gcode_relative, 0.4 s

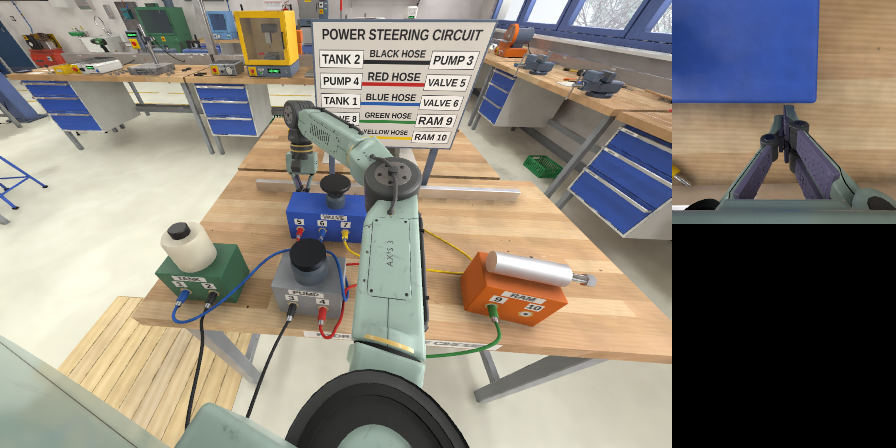R 721 339 57, -25 -8 -97, -28 96 0, 0. Base. Head 22 44. Camera 232 31 499, 67 27 -69, 38 -93 0

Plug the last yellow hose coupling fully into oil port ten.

G91 G1 X-7.5 Y-1.8 Z3.1 A0.1 B0.2 C0.0 S0.0
